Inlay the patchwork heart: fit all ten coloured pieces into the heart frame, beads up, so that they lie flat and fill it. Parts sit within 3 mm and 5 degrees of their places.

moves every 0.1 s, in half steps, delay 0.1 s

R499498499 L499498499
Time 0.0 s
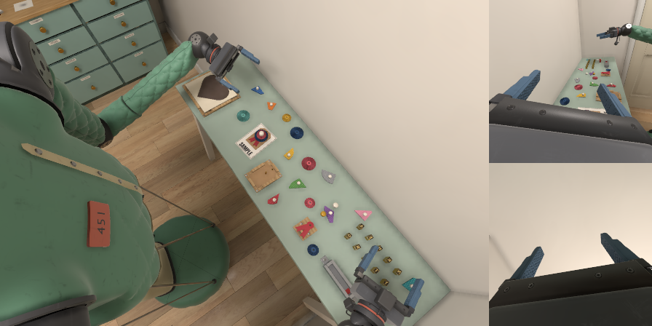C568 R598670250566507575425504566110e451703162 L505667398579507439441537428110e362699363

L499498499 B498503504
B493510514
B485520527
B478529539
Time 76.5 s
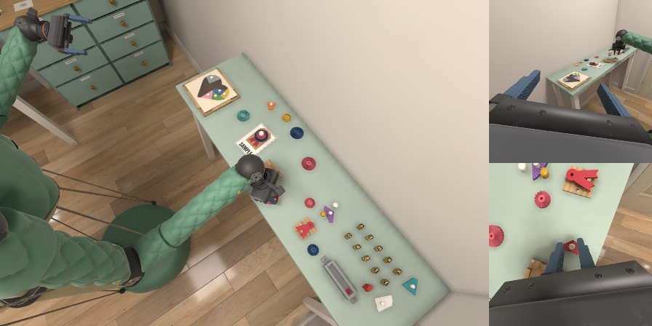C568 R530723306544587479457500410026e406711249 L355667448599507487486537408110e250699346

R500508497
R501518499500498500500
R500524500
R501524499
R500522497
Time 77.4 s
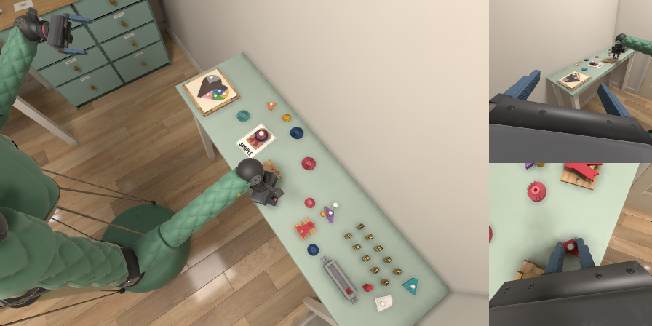C568 R530731306544587479457500410026e404711248 L355667448599507487486537408110e250699346

hold
R500498497500500500480
hold
hold
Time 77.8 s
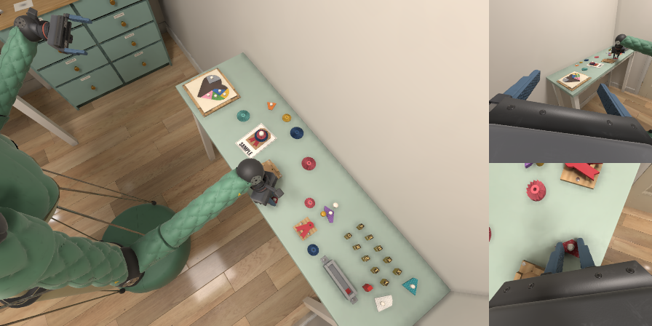C568 R530731306544587479457500410025e404711248 L355667448599507487486537408110e250699346

hold
hold
hold
R501484499e511500499
R500466500500496500500
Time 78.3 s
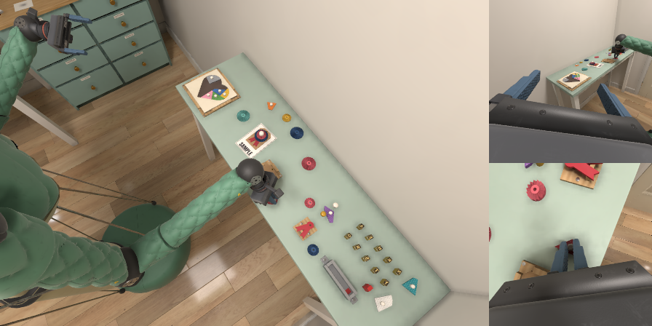C568 R530731306544587479457500410012e404711248 L355667448599507487486537408110e250699346

R498452509500486500500
R494446519500476500500
R487446539500468500500
R479450557500464500500
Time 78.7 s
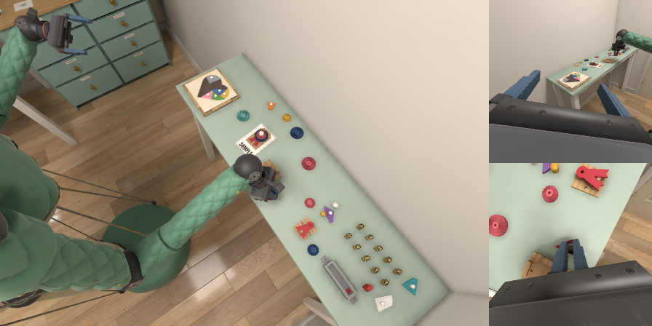C568 R529721309547587484468500405012e407711246 L355667448599507487486537408110e250699346

R475462571501460501500e526498491
R473476575501460501500e528498493
R472488577501462501500
R468494578500462500500
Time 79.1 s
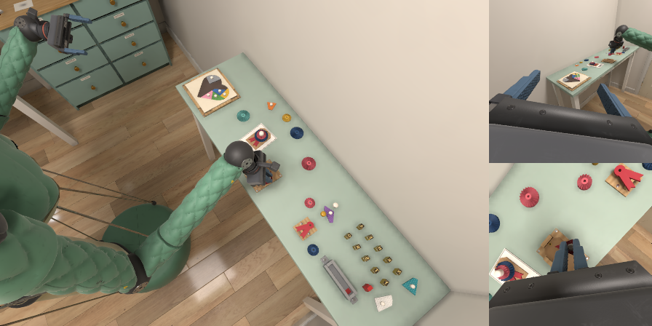C568 R523714327549587500500500400012e413710243 L355667448599507487486537408110e250699346

R468496578500460500500
R467498580501460501500
R468498581501460501500
R469498580503460500500
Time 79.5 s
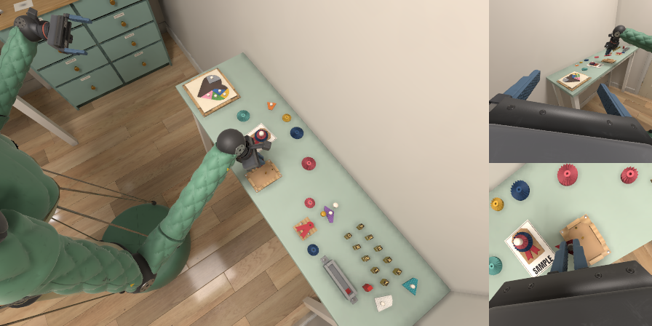C568 R517714342547587511524499403012e416710244 L355667448599507487486537408110e250699346

R468498578503460500500e536496508
R468498578501460501500e539494510
R467500580501460501500e539494519
R467498580501462501500
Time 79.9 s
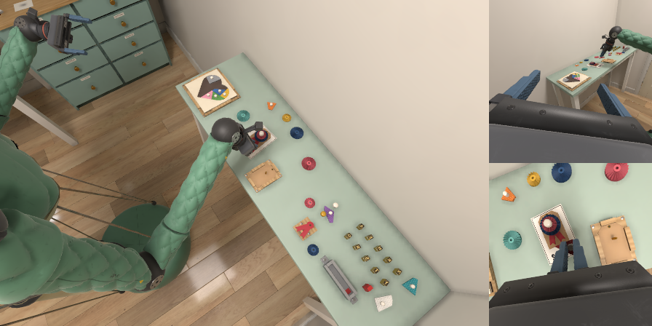C568 R510714359542587525551500414012e422709245 L355667448599507487486537408110e250699346

R465498579501462501500
R465498579501460501500
R466498577501460501500
R465496579501460501500
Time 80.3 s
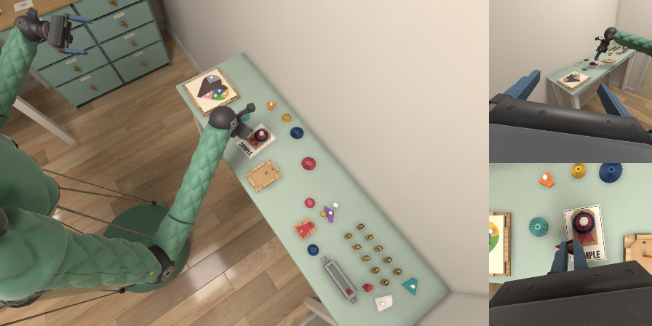C568 R502714379532587537576500435012e432708251 L355667448599507487486537408110e250699346

R465496579501460501500
R465498576501460501500
R465498576501460501500
R465496576500462500500
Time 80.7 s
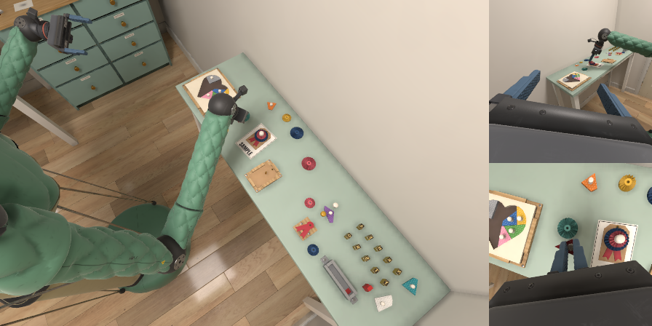C568 R494714395520587545591501459012e440706259 L355667448599507487486537408110e250699345

R465496579501460499500
R465496576503460500500
R465498573501462501500
R463496575500462503500
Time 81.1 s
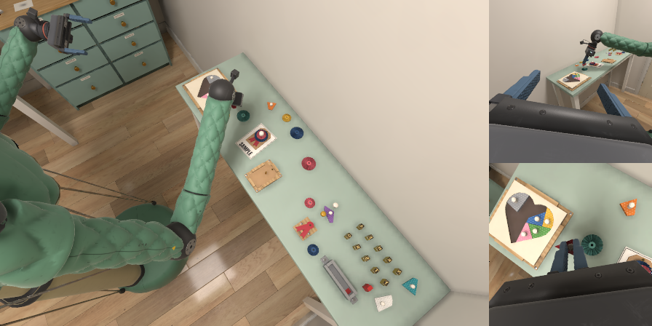C568 R488714410509587548598500483012e447703267 L355667448599507487486537408110e250699345

R463496575501460501500
R465498573501460501500
R465502573500460500500
R465506573500462500500e519474575
